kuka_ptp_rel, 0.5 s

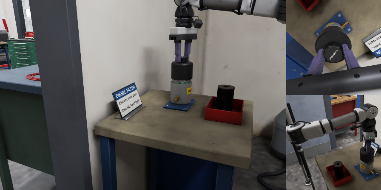R joints -12 97 -85 59 -86 98 -163, 722 440 194, -1 0 -100, -82 57 1, 41. Torso joints 656. Base. Camera -194 339 324, 92 27 -30, 28 -96 -1

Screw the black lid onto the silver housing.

PTP_REL {A1 0.17, A2 -0.43, A3 -0.40, A4 0.34, A5 -0.15, A6 -0.62, A7 6.08}
GRIP(30.7)
